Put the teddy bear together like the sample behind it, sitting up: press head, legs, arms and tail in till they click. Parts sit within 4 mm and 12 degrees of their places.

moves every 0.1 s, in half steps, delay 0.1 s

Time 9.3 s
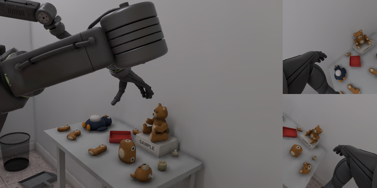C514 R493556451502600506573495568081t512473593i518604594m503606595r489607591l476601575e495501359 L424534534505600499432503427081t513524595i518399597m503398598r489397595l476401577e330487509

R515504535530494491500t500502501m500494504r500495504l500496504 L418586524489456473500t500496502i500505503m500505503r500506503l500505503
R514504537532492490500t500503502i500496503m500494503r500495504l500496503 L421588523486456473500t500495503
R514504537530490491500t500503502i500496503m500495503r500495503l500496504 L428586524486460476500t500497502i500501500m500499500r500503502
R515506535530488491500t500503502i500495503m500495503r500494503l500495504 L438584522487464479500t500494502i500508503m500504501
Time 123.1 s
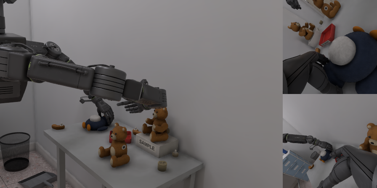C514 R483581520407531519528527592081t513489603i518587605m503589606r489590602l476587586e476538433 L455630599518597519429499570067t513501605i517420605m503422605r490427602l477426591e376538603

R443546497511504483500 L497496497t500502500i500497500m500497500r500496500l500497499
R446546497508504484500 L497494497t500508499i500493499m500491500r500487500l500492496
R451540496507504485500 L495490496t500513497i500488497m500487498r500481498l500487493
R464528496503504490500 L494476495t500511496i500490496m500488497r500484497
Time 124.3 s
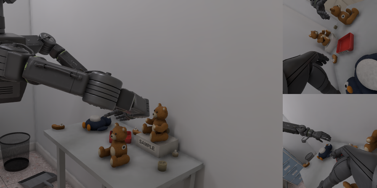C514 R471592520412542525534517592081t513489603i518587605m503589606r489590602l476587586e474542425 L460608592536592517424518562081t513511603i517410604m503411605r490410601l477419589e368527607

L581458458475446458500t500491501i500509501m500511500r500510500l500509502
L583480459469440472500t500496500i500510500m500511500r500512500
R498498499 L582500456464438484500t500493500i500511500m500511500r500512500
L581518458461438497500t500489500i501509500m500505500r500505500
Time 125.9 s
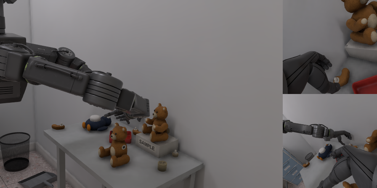C514 R472592520412542525534517592081t513489603i518587605m503589606r489590602l476587586e474542425 L496619575521597493407518469046t513490604i517432605m503431606r490431602l477429592e401542584

hold
hold
hold
hold
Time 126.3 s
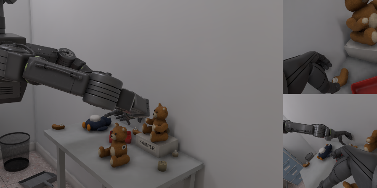C514 R472592520412541525534517592081t513489603i518587605m503589606r489590602l476587586e474542425 L497620574520598491407517468046t513490604i517432605m503431606r490431602l477429592e402543582

hold
hold
hold
L494500501
hold
hold
L494500501
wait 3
L498506499
L501514498e505524488
L504528495501498498500e505540481
L507538495e507546472
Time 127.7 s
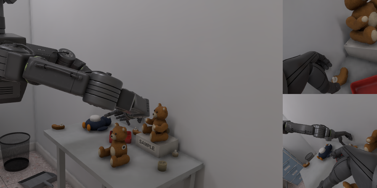C514 R471592520412542525534517592081t513489603i518587605m503589606r489590602l476587586e474542425 L497621574520598491407516468046t513490604i517432605m503431606r490431602l477429592e402544582

L508548494e513548462
L509550495e517546454
L507544495e514544457
L505534497t500497500i500503500m500503500r500503500l500502500e509538464
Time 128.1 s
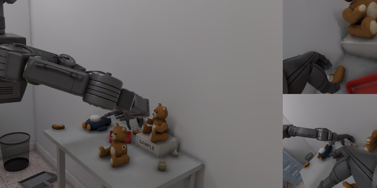C514 R471592520412542525534517592081t513489603i518587605m503589606r489590602l476587586e474542425 L499628574520598492407517468046t513490604i517432605m503431606r490431602l477429592e403551577

L501524498t500491500i500508500m500509500r500508500l500507500
Lt500488500i500512500m500512500r500512500l500511500
Lt500489500i500512500m500512500r500512500l500511500
Lt500502500i500506500m500506500r500500499l500504500
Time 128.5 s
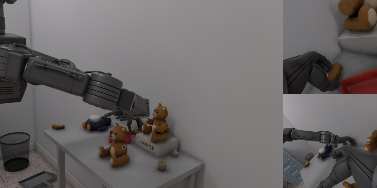C514 R471592520412542525534517592081t513489603i518587605m503589606r489590602l476587586e474542425 L500633573521598492407517468032t513483604i517439606m503439606r490438602l477436592e404556573

L494502498t500499499i500502499m500501499r500502499l500505500
Lt500481495i500509497m500504498r500503499l500505500
Lt503464487i500516494m501508496
Lt505456480i500522492m501511496r500506499
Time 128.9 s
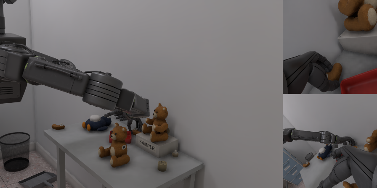C514 R471592520412542525534517592081t513489603i518587605m503589606r489590602l476587586e474542425 L500633573521597492407517468029t513484604i517442605m503443605r489440602l476444592e404556573

L494498501t504459480m501512495
L494490501i499523491m500513495r501508498l500501500
L493478499500502500500
L487462497498506499500t502461481
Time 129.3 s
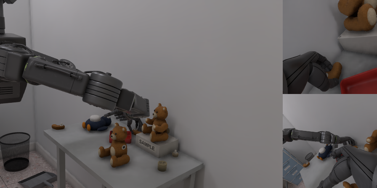C514 R471592520412542525534517592081t513489603i518587605m503589606r489590602l476587586e474542425 L500633573521598492407517468025t515480604i516442605m504443605r489439602l477447592e404556573

L477448494497512497500i504524491
L461438491495520496500
R497498500 L446432487492530494500
R498498499502498501500 L432430483490540490500t500461481i498522491m499514494
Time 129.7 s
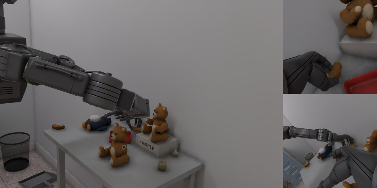C514 R472592520412541525534517592081t513489603i518587605m503589606r489590602l476587586e474542425 L498626573521597490406518472025t516480604i519443605m505443606r490440602l477447592e401551580

R497500500505498504500 L417432478489548485500t501462482i497520492m498514494
R492500506506498505500 L401434473488554477500t501464484i497519493m498513494
R485500519508498506500 L388434470486556470500t502465485r500506498
R474500535 L377438467485556459500t502466486i499519494m499512495
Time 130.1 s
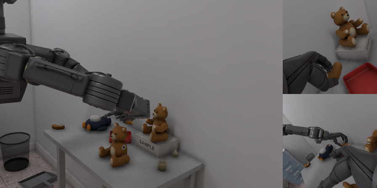C514 R471592520411540525533516593081t513489603i518587605m503589606r489590602l476587586e474543425 L487615570525595481403524494025t513480604i518443605m505443606r489440602l477447592e390544594

R464498550 L373440466484554450500m499511496
R456500563 L371448464486550445500
R453498570498500499500 L373454466487544437500
R450498573497502497500e513488557 L376464468489538434500t501467486i501519493
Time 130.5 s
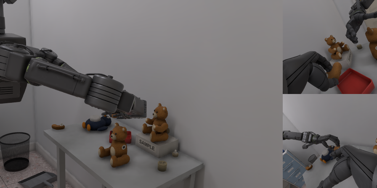C514 R467592526410537525532515594081t513489603i518588605m503589606r489590602l476587586e474545429 L469606564539585465413547518025t513480604i516443606m504444606r489441601l477447592e368547605

R449498572e515474567 L380472469491530433500t501468487r502505499
R449498572495502496500e514466571 L386482471493522432500i501518493
R451498569495502496500e512466574 L394490472492514434500i500518494
R458498561495502496500e508466569 L407496475493508440500
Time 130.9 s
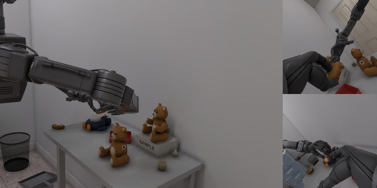C514 R459592538411538525532516593081t513489603i518588605m503589606r489590602l476587586e477542439 L451600558558566453439574529025t513481604i517443605m504443606r489441601l477447592e348558606

R464500550495502496500e505472561 L420498478495504447500t501466486r501504499
R472500537e502480545 L439500483497502459500
R481500523 L457502486499502470500
R490498512 L475502490498500483500
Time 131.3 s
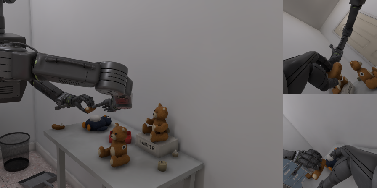C514 R453592547412541524533517593081t513489603i518588605m503589606r489590602l476587586e478537449 L438599555573545449465589529025t513481604i517443605m504443606r490440601l477447592e337565603

hold
hold
hold
hold
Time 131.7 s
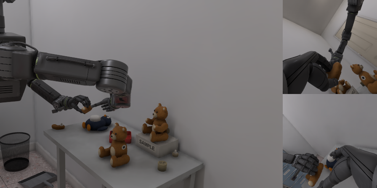C514 R452592549412541524534518592081t513489603i518588605m503589606r489590602l476587586e478537450 L435599554576539449472592528025t513481604i517443605m504443606r489440601l477447592e335567601

hold
hold
L500498497
R499500494 L503498497
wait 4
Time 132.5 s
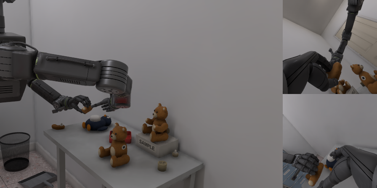C514 R452592548412541524534518592081t513489603i518588605m503589606r489590602l476587586e478537450 L436599554576539449472592528025t513481604i517443605m504443606r489440601l477447592e335567601

R493502499498502499500
R487504500498504499500
R477510502500506500500
R469514503500508500500e500502503
R461518504500510500500
